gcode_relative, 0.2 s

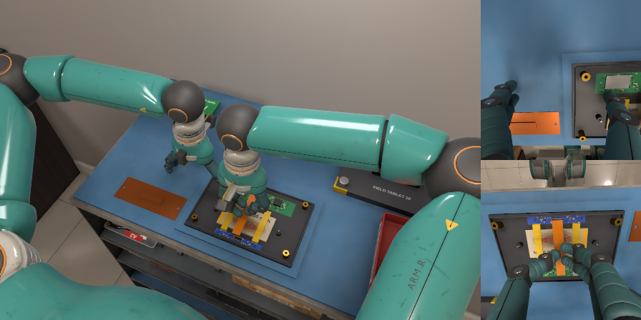R 401 4 58, -1 0 -100, -1 100 0, 0, tips 0 -9 145, 12 7 147, -12 7 146. L 445 131 34, 2 2 -100, -10 -99 -3, 126, tips 0 75 145, 12 -74 146, -12 -74 146. Base. Camera 64 -163 700, 55 27 -79, 41 -91 -4

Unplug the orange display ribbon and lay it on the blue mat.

T1 G91 G1 X0.2 Y0.2 Z3.5
T2 G91 G1 X0.0 Y0.0 Z0.0 A0.0 B0.0 C0.0 S117.0
